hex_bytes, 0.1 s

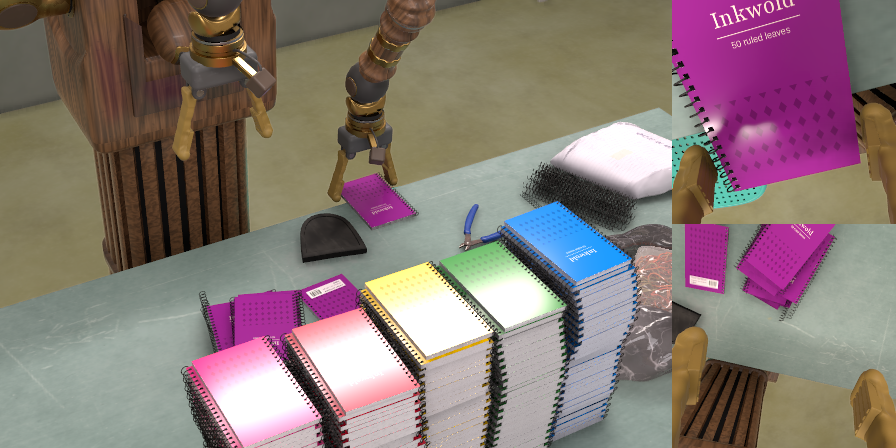R -136 749 1190, 0 100 0, -88 0 -48, 100. L 61 1100 1594, -1 100 0, -88 -1 -47, 100. Camera 1108, 1 60 80, 100 -1 0

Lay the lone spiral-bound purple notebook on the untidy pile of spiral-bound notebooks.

8008008008008008000007FF8037FC80080080026B
